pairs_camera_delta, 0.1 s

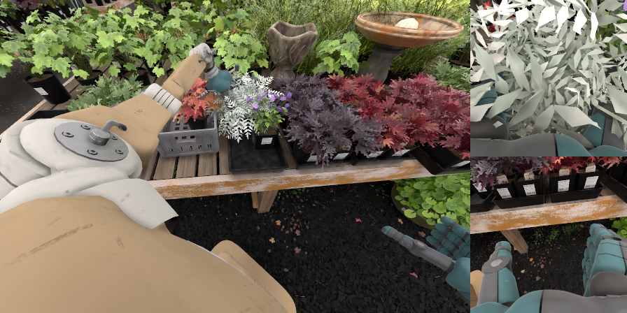R 588 247 501, -7 -37 93, 99 5 10, 156, tips 0 -96 181, 43 93 184, 14 93 184, -14 93 184, -43 93 184. L -6 -282 832, 51 50 70, 10 77 -63, 143, tips 0 86 180, 43 -83 184, 14 -83 184, -14 -83 184, -43 -83 184. Camera 1231, 0 -63 -78

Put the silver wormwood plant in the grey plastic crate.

R: position x=+0 y=+0 z=+0 rotation rx=+0.1 ry=+0.0 rz=+0.0 | L: position x=+1 y=+3 z=+2 rotation rx=+0.0 ry=+0.0 rz=+0.1 grip=-1 thumb thumb_x=+0 thumb_y=+0 thumb_z=+0 index index_x=+0 index_y=+1 index_z=+0 middle middle_x=+0 middle_y=+1 middle_z=+0 ring ring_x=+0 ring_y=+1 ring_z=+0 little little_x=+0 little_y=+1 little_z=+0
